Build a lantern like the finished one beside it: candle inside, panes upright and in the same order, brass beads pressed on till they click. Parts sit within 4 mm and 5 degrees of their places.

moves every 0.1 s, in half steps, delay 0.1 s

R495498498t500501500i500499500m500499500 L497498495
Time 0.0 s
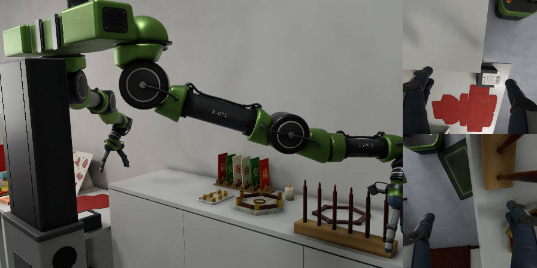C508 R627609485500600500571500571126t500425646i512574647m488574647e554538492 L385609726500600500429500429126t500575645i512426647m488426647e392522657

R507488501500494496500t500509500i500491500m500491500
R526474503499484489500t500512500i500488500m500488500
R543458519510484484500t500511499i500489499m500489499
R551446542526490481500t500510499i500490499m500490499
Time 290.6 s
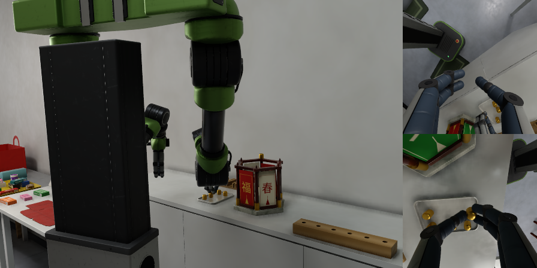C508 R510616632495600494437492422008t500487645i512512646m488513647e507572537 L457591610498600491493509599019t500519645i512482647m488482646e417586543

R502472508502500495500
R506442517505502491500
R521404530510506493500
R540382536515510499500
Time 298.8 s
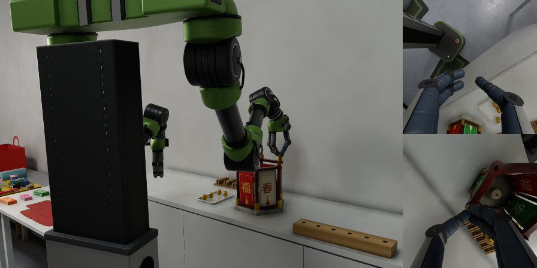C508 R577577623504600503407505464000t500492646i512505645m488505646e532563545 L457591609499600491493509599019t500519645i512482647m488482646e417586543

R499516494
R499502494
R500488496t500499499i500501500m500500499
R500474496t500496498i500500498m500500497
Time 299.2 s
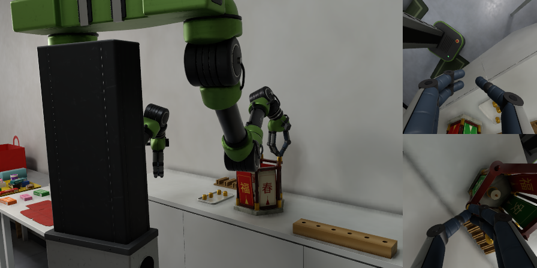C508 R577577623503600502407503464000t500495645i512507647m488507647e532563545 L457591610499600491493509599019t500519645i512482647m488482646e417586543

R499462494t500496499i500500496m500499495
R497462493t500499500i500500498m500500498
R497474493i500500501m500500502
hold
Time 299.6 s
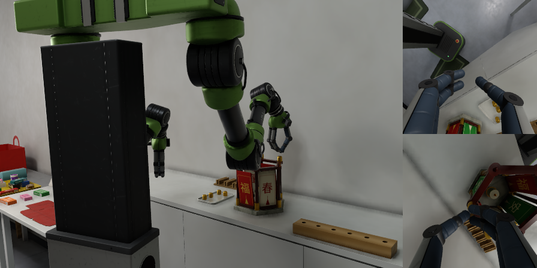C508 R577573623503600501407503464000t500491644i512506644m488506643e532562546 L457591610498600491493509599019t500519645i512482647m488482646e417586543

hold
hold
R500500500
hold
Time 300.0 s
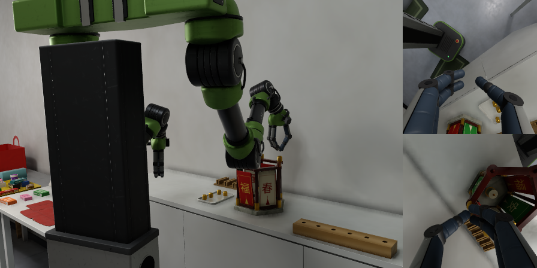C508 R577572622503600501407503464000t500492645i512506645m488506646e533562546 L457591610498600491493509599019t500519645i512482647m488482646e417586543

hold
hold
hold
hold
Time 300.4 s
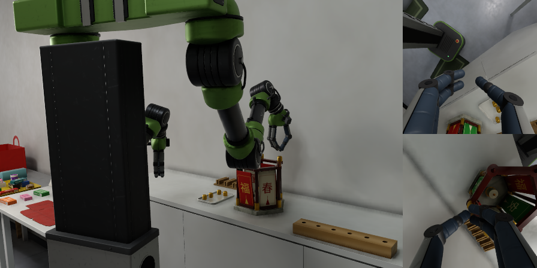C508 R577572622503600501407503464000t500492645i512506645m488506646e533562546 L457591610498600491493509599019t500519645i512482647m488482646e417586543

B500503500
B501508500
B503516500
B504524500
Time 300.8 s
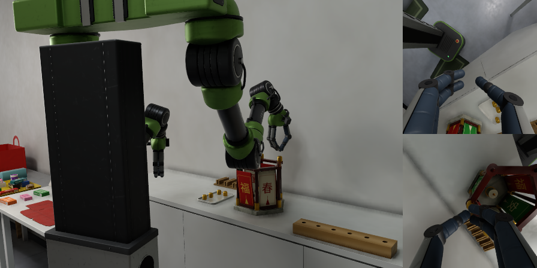C508 R576572623502600501407503464000t500492645i512506645m488506646e530562548 L456590610498600491493509599019t500519645i512482647m488482646e414586545

B505531500
B506537500
B507543499
B507549499
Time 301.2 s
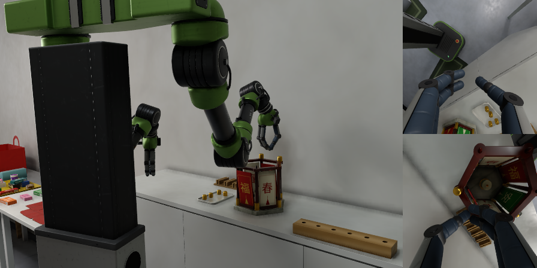C508 R563572632503600501407503464000t500492645i512506645m488506646e517561557 L444591619498600491493509599019t500519645i512482647m488482646e401586554

B508554499
B509558500
B510562500
B510565499
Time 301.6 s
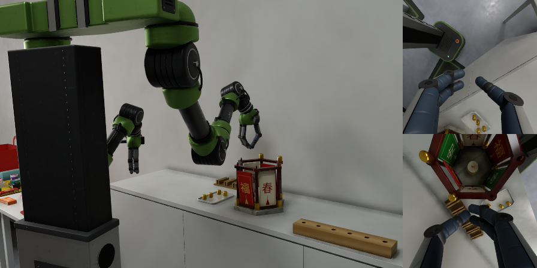C508 R547572642502600501407503464000t500492645i512506645m488506646e502562567 L427590630498600491493509599019t500519645i512482647m488482646e387586564

B511567499
B511568499
B511568500
B510567499
